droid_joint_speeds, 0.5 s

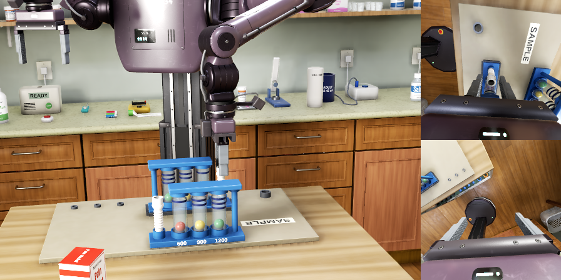R joints -21 139 43 123 -69 42 160, 393 -206 337, 0 0 -100, 0 -100 0, 110. L joints 106 52 -123 104 -68 5 -106, 464 269 104, 0 0 -100, 92 40 0, 38. Torso joints 791. Base. Camera 1679 588 498, -93 -26 -25, -27 96 -2

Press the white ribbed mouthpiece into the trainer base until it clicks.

[0.00, 0.00, 0.00, 0.01, 0.00, 0.00, 0.00, 0.00, 0.10, 0.04, 0.05, 0.06, -0.11, 0.06, 0.02, 0.29, 0.000, 0.000, 0.000, 0.000]
